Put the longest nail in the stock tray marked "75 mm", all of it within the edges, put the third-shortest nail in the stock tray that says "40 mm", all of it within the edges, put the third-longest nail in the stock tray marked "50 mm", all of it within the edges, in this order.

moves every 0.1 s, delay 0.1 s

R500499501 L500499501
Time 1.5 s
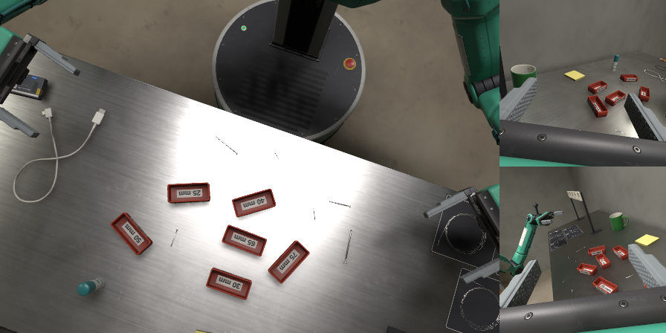C581 R423672305582507444443517419110e397728404 L584689247411507456456504590110e643746340

hold
L496499501501501500500
L489499501503502499500
L482500501505503498500e499496488
L475500502506504497500e498495483
L469500503508505496500e499492480
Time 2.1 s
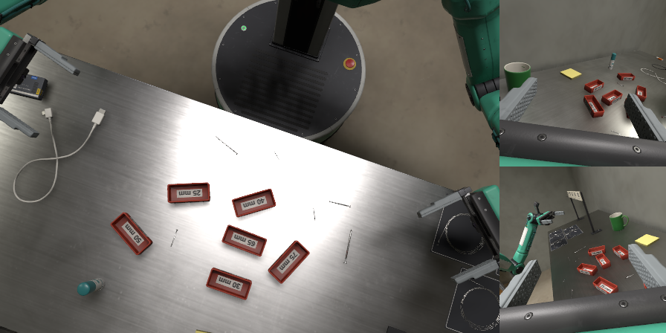C581 R423672305582508444443517419110e397728404 L580690247410510458458500591110e644745338

L464501504509506495500e500488476
L460503506511505493500e500486473
L458505507512504492500e501484471
L458507509513504490500
L460510511514502488500
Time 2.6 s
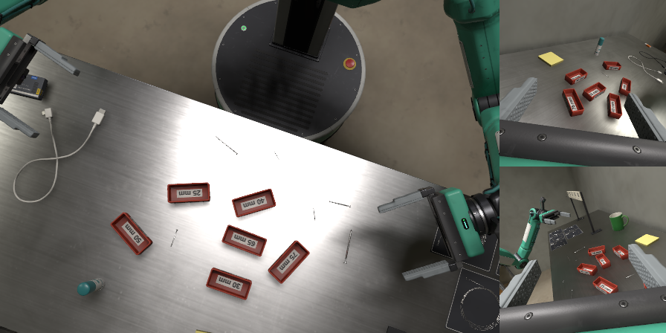C581 R423672305582508444443517419110e397728404 L560691249408526470466488593110e643739325

L463513512514500486500e502475469
L467516512514498485500e504471469
L472519512513495484500e504469470
L479522511512492483500e504469472
R501499501 L486524509510490483500e505468475
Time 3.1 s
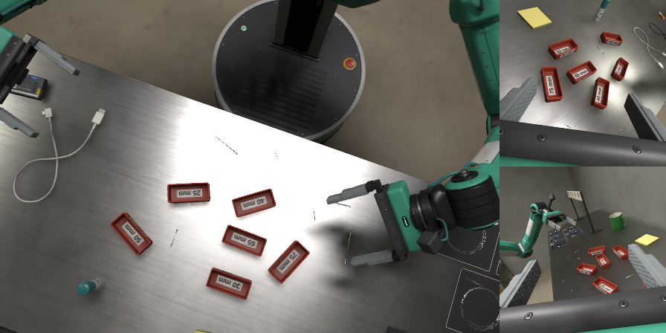C581 R423672305582508444443517419110e397728404 L540699254419555479459474588110e644726309

L494525506509487484500e506467478
L501525503508485484500e506466480
L507524501506484485500e506466483
L513523500504483486500e507468487
L518521498502482487500e508470490
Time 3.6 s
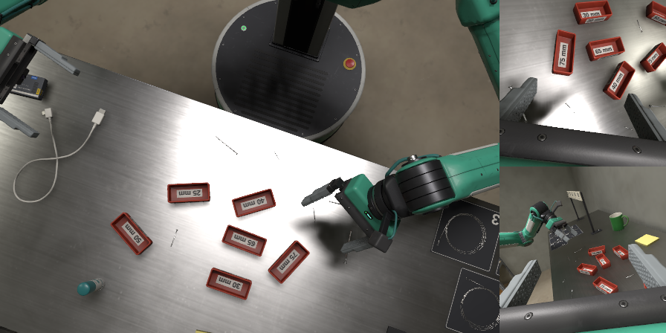C581 R423672305582508444443517419110e397728404 L537712256445579473433477570110e647708298

L521518496501481489500e507472492
L522516495500482491500e507474494
L523514496499483492500e505476495
L522511496498485493500e506480497
L521509496498487494500e505483498
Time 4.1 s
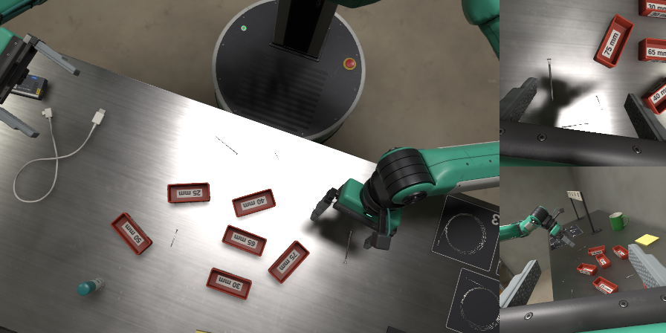C581 R423672305582508444443517419110e397728404 L547722254472587460410491544110e652694294

L519507497499489496500e504486499
L516505497499491497500e502489499
L512503498498493498500e502494500
L507501499499496498500e501496499
L503500501500498499500e498498498
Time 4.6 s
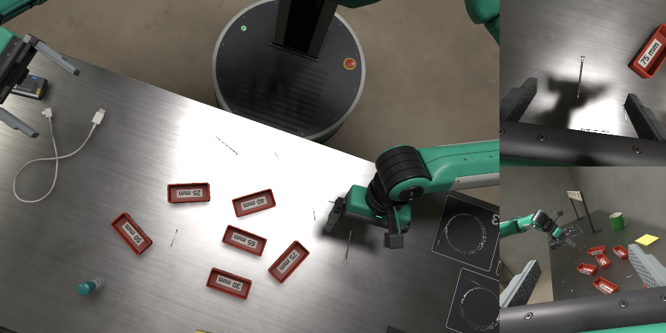C581 R423672305582508444443517419110e397728404 L556726252487587453403499526110e655687294

L501499501
hold
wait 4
L501499502
hold
hold
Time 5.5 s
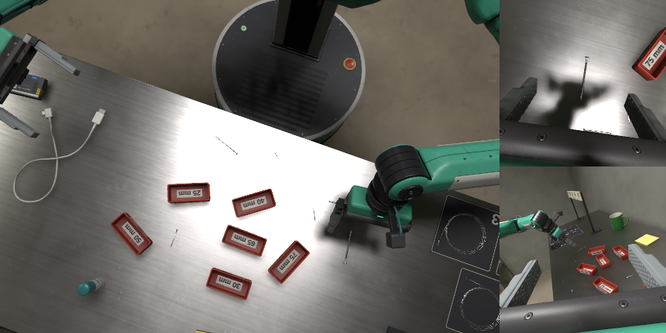C581 R423672305582508444443517419110e397728404 L557726252488588453403500524110e655686294

hold
L499505498500500500473
L497511494499500500460
L496520490500500500460
L495525487500500500460
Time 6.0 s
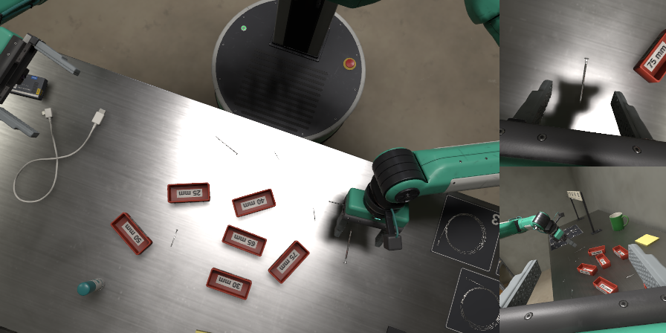C581 R423672305582508444443517419110e397728404 L556729250488587453403500524063e654687294

L496524488500499500477
L498519490
L499513493499500501500
L500508496
L500503499
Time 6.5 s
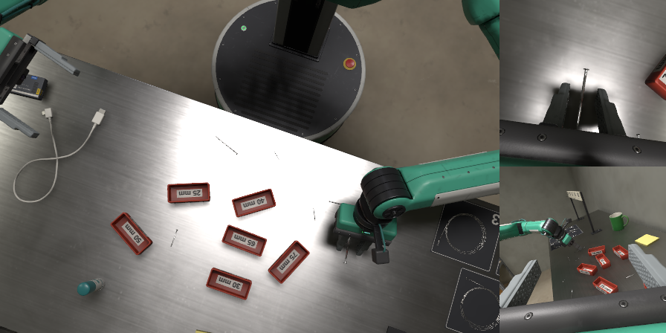C581 R423672305582508444443517419110e397728404 L554740244488587453403500524032e651692293

L500500500
hold
L500499501500500500468
hold
hold
hold
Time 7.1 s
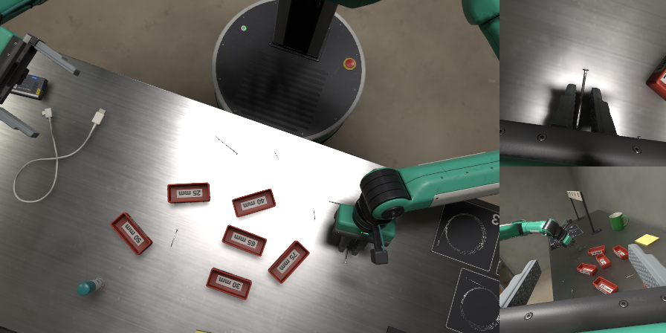C581 R423672305582508444443517419110e397728404 L554741244488587453403500524007e651693293

hold
hold
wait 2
L501492500
L500483500500501500500
L495474500500506500500
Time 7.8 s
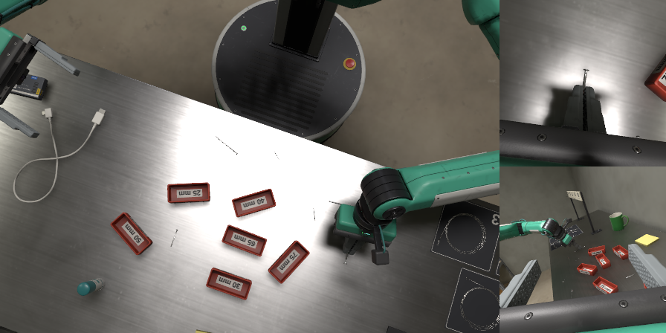C581 R423672305582508444443517419110e397728404 L554739244488587453403500524002e651692293

L488470500499513500500e497487494
L477473499499517500500e492489490
L469480498499519501500
L463488497499519501500
L461493496499519501500
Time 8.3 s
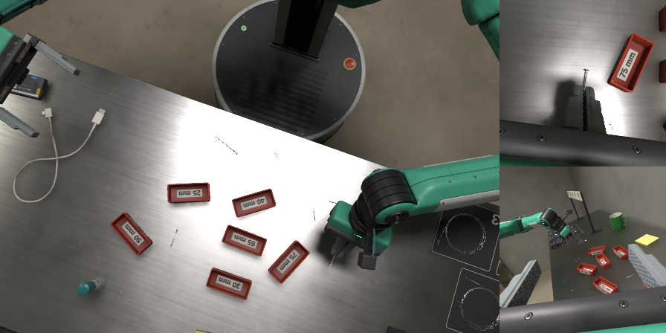C581 R423672305582507444443517419110e397728404 L543727243476587456412500548002e648687289

L464497497499518501500
L469500498499515501500
L477501499500510501500
L485501499500506501500
L492500500
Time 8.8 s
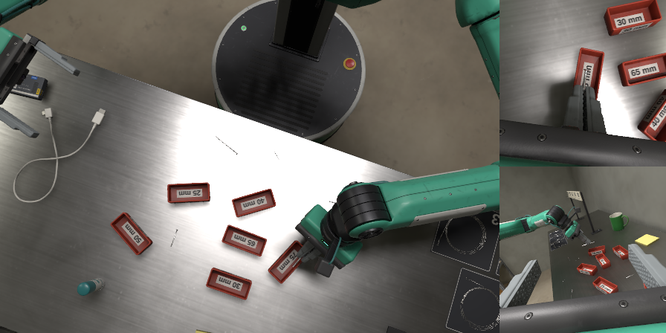C581 R423672305582508444443517419110e397728404 L527726242465586463428500569002e637689283

hold
L501499501
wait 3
L498501498
L494504495
L490509491
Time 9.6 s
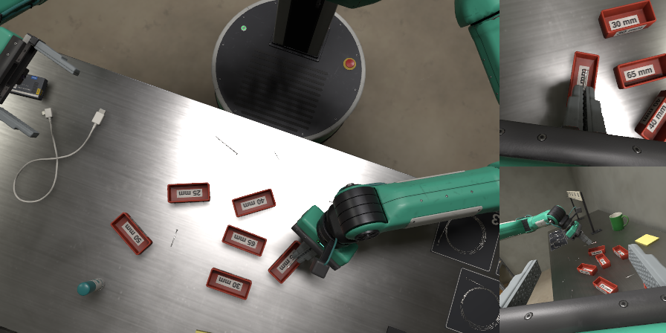C581 R423672305582508444443517419110e397728404 L525727241464586464429500570002e635690283

L489513489
L492517492499499500500
L496519497e494506499
L500517500
L501513500500500500500
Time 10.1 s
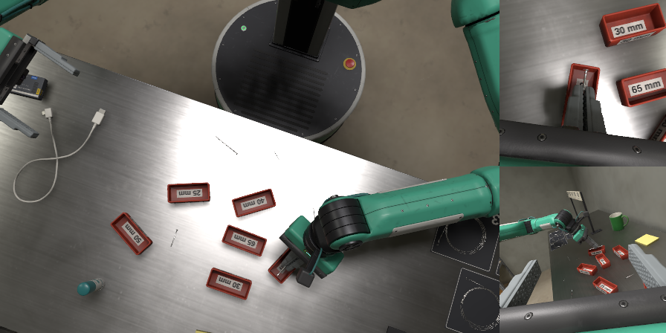C581 R423672305582507444443517419110e397728404 L521735237464586463428500569002e630693281

L501509501
L500505501500500500510
hold
hold
L501499501
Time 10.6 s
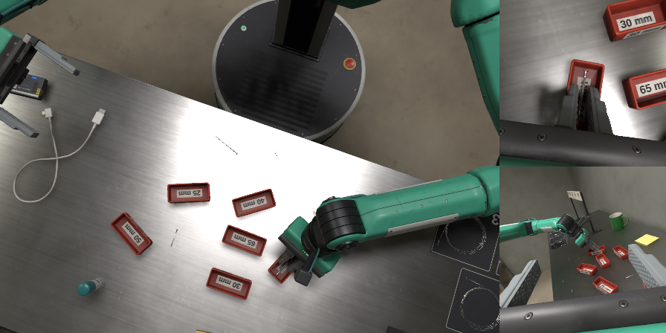C581 R423672305582507444443517419110e397728404 L521739237465586463428500569012e630695282

hold
hold
L501491501
L500481501
L495469502500499500500
L487463506500496500520
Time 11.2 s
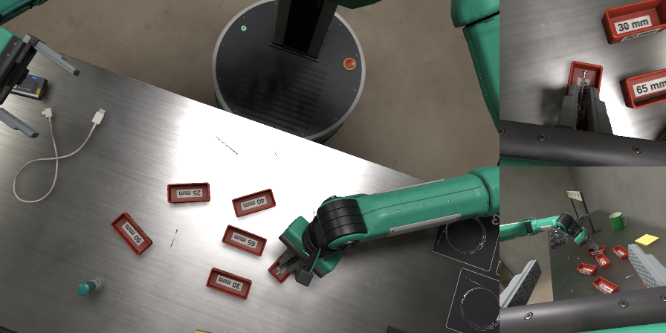C581 R423672305582508444443517419110e397728404 L521736237464586463428500569012e630693281

L471468510499493500500
L458480515499490500500
L450492518500489500500
L449498518499489500500e442503489
L449501519499489501500e441501492
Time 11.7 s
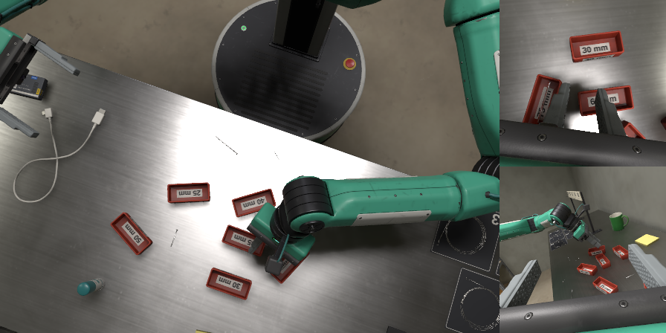C581 R423672305582507444443517419110e397728404 L504723243470586458419500559032e612691275

L450503519499489501500e441502496
L450503519499489500500e438503500
L450502519499489500500
L454502517499490501500
L460502515499492501500
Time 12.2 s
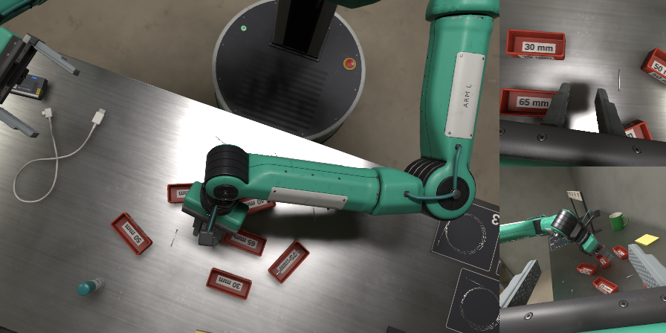C581 R423672305582507444443517419110e397728404 L477725253479585452409500541032e580692274

L472501511499495500500
L482500508499498500500
L493499504
hold
hold
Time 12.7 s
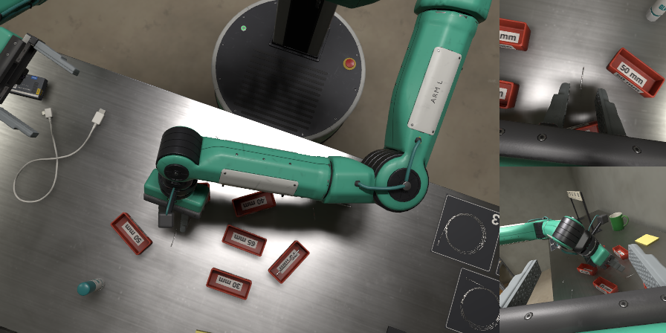C581 R423672305582507444443517419110e397728404 L462726258483585450406501534032e564692277

hold
hold
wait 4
L501505497
L499511493
L498520488
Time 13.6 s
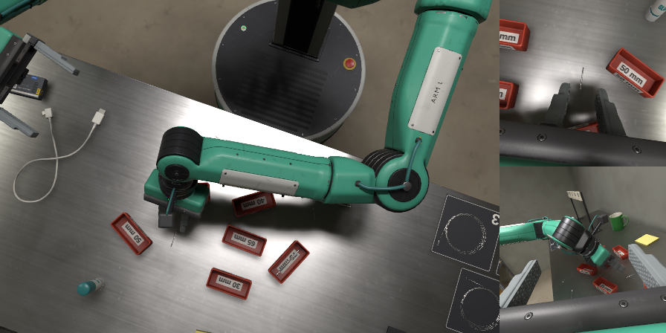C581 R423672305582507444443517419110e397728404 L462727258482585450406500534032e564692277

L496524486
L496524486
L497519489
L499513492
L500508495
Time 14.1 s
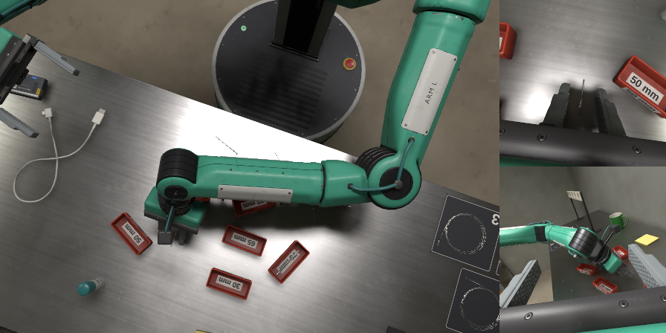C581 R423672305582507444443517419110e397728404 L460738251483585450406501534032e563696279

L500503498
hold
hold
L501499501500500501468
hold
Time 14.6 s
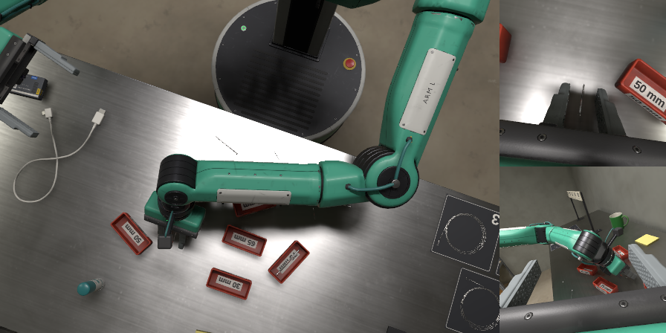C581 R423672305582507444443517419110e397728404 L460741249482585450406500534032e563697280

L502499500
hold
hold
hold
L501501500500500500524
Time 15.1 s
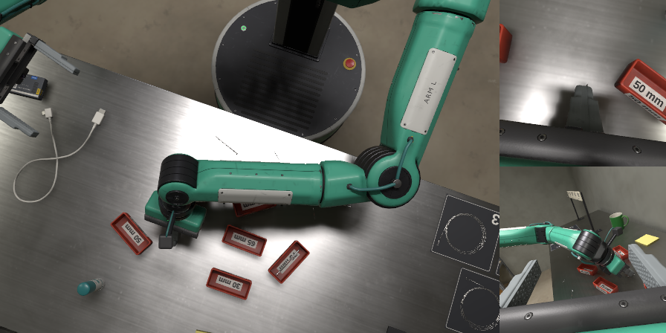C581 R423672305582507444443517419110e397728404 L460740249482584450406500534000e563697280

hold
hold
L501499501
hold
hold
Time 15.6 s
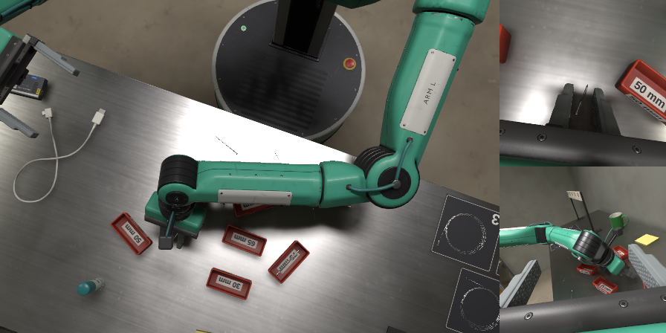C581 R423672305582507444443517419110e397728404 L460741249482584450406500534024e563698280

hold
L501499501500507500500
L501499501500513500500
L502500501500516500500
L501500503500515500500
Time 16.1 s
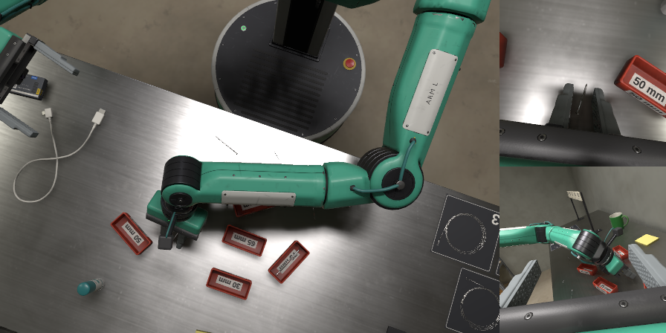C581 R423672305582507444443517419110e397728404 L460741249477584451409500542024e565697279

L501500502500509500500
hold
L501500501500501500500
L501500501500500500476
hold
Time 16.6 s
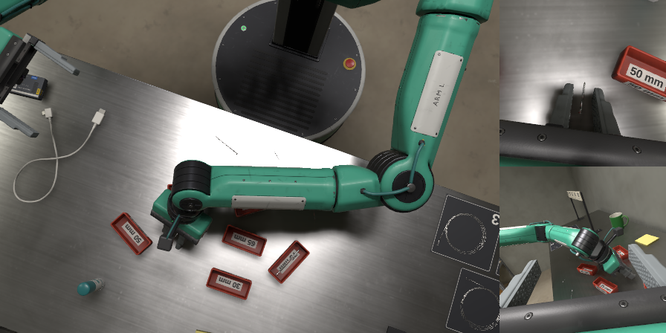C581 R423672305582507444443517419110e397728404 L460741250471584455416500555024e569697278

hold
hold
hold
hold
hold
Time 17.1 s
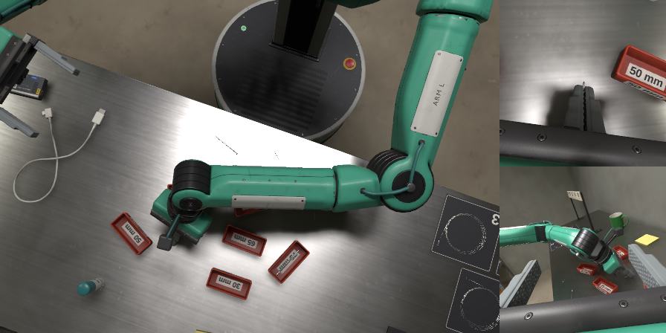C581 R423672305582507444443517419110e397728404 L460741250471584455416500555001e569697278

L501493500
L502483501500501500500
L504469502500504500500
L510461505501507500500
L522465511501512500500
L535475516501516500500
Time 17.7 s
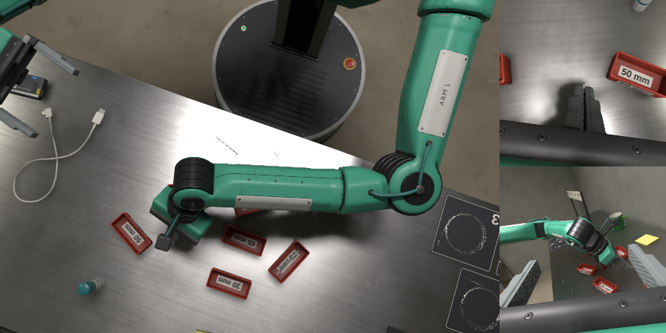C581 R423672305582507444443517419110e397728404 L461730251469585457419500559001e571692276

L543486518501518499500
L545494519501519499500
L546501521501519499500
L546504521501519499500
L546505521501519499500
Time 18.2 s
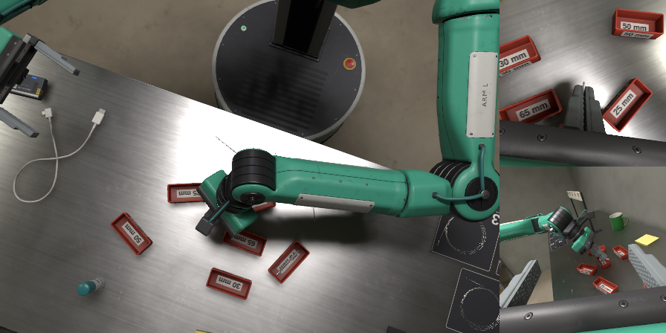C581 R423672305582507444443517419110e397728404 L482723259458585469442501581001e597690273

L546504521501518499500
L543504520502516499500
L538504517502514500500
L528503512501510500500
L519502508
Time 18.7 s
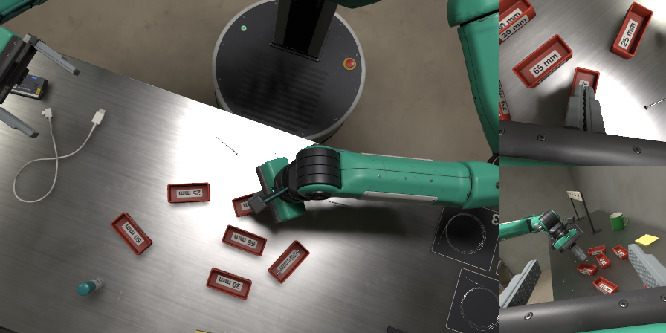C581 R423672305582507444443517419110e397728404 L504725269452586484469500595001e623690278

L509501505
L503500502
L501499500500501500500
hold
L501499501500500500500
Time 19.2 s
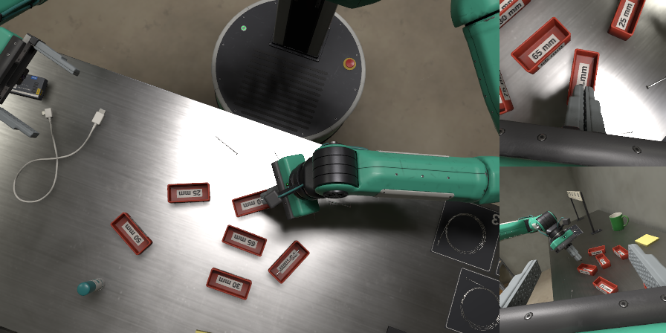C581 R423672305582507444443517419110e397728404 L509726271451586487473500596001e628690280

hold
hold
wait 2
L497501499
L492504498
L486509497500499500500
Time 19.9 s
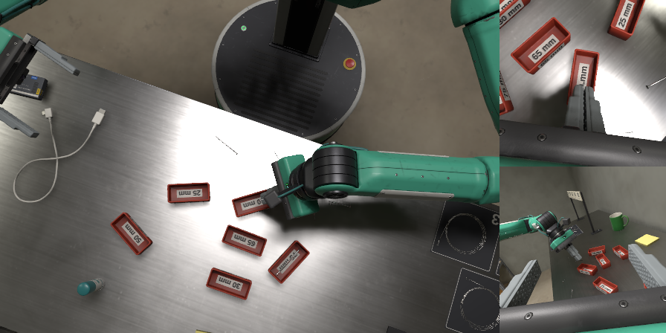C581 R423672305582507444443517419110e397728404 L509726271451586487473500596001e628690279

L484514497e482504495
L488518498e488507498
L495519499
L500517500
L501514501
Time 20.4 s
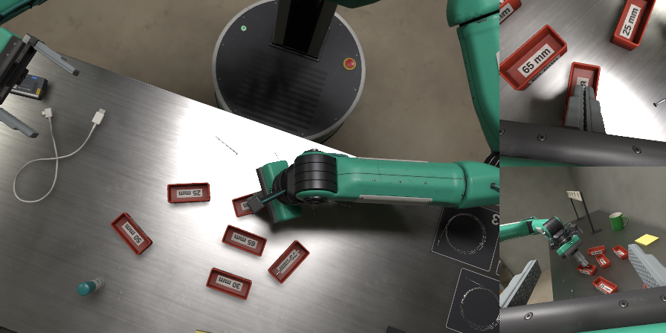C581 R423672305582507444443517419110e397728404 L502734269452586486473500596001e622694278

L501509501
L501505501500500500511
L501502500
hold
hold
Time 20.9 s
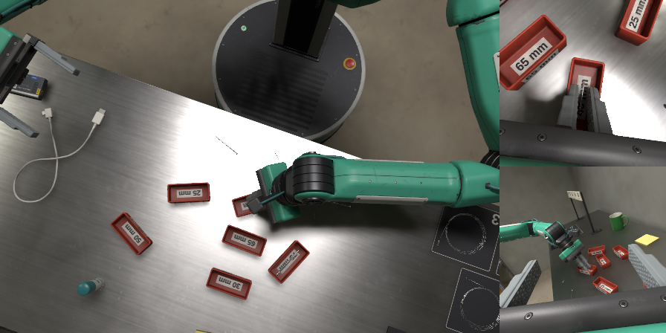C581 R423672305582507444443517419110e397728404 L502739269452587486473500596012e622696279

hold
hold
Re494494505
Re484482517
Re478472525
Re478467526
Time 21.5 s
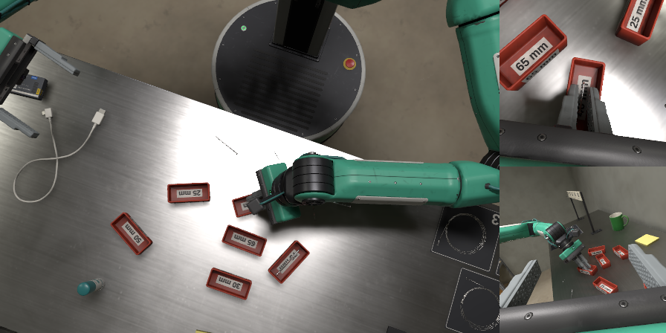C581 R423672305582508444443517419110e394725408 L502739269452587486473500596012e622697279

Re479465524
R501500501e481465522
Re484465518
Re486465516
Re487464513
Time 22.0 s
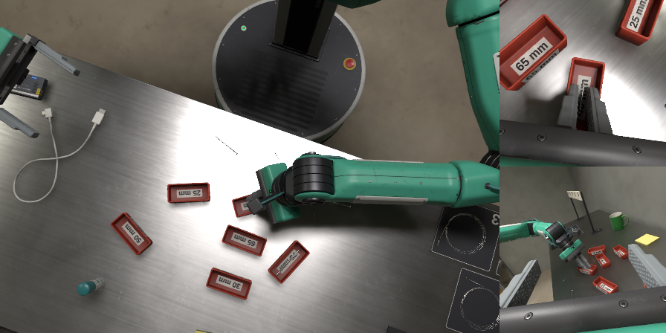C581 R423672305582507444443517419110e384706421 L502739269452587486473500596012e622696279

R501499501e490469510
Re494480505
R501499501
hold
hold
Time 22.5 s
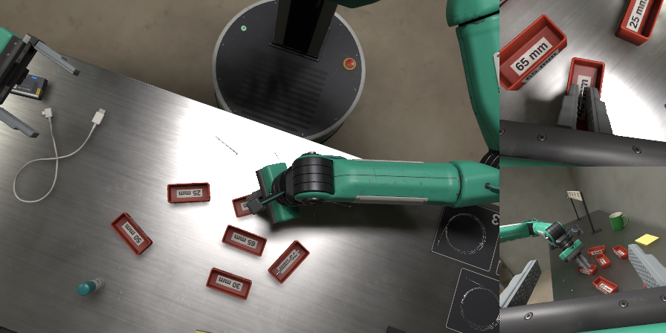C581 R423672305582507444443517419110e380693426 L502739269452587486473500596012e622697279

L501499501
R503499501 L501498501
R510501499501500502500 L501491501
R520505496501499503500 L501481500
R533508492502498505500 L502468500500499500500
R544512489503497507500 L504456500500497500535
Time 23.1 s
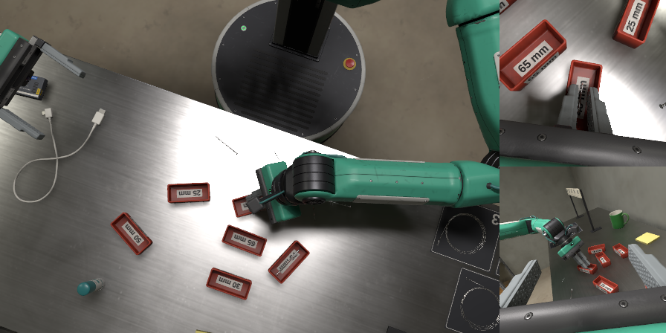C581 R426673304582510444443516419110e380693424 L502735269452586486473500596012e621695279

R551514487504497509500 L508449499500493500500
R554516487504496510500 L515448497500490500540e506471495
R554516487503496510500 L526452496500489500536e517474500
R554517487503496510500 L536459494500488500540e524477505
R554517487503496510500 L545473493500488500528
